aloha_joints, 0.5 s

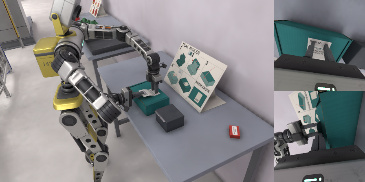R joints 48 41 -116 116 -57 -77 -156, 396 -85 96, 94 31 -11, -10 -3 -99, 1. L joints 83 -4 -106 60 -88 73 -97, 480 -56 89, 0 0 -100, 32 -95 0, 31. Torso joints 466. Base. Camera 294 -1122 830, 6 82 -56, 99 -13 -8
[1.457, -0.067, -1.854, 1.045, -1.530, 1.276, -1.699, 0.28, 0.839, 0.713, -2.017, 2.026, -0.993, -1.350, -2.720, 0.01, 0.466, 0.000, 0.000, 0.000]

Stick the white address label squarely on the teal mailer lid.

[1.448, -0.068, -1.858, 1.036, -1.533, 1.269, -1.705, 0.28, 0.842, 0.824, -2.046, 2.103, -1.053, -1.339, -2.698, 0.12, 0.466, 0.000, 0.000, 0.000]
